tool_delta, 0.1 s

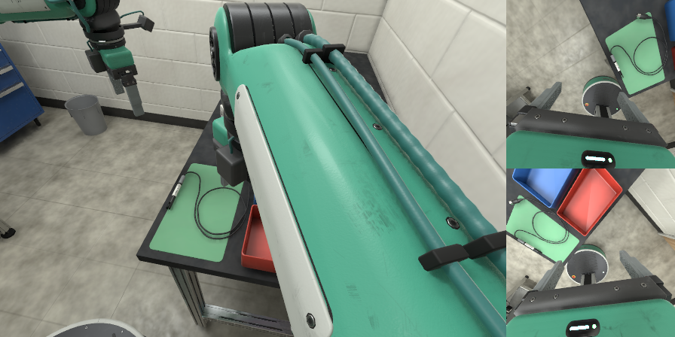R 11 285 215, 0 100 0, 64 0 -77, 110. L -280 305 521, 0 100 0, 64 0 -76, 110. Camera 552, 3 71 71, 100 -5 0

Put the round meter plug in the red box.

R500500500500500500460 L500500500500500500460
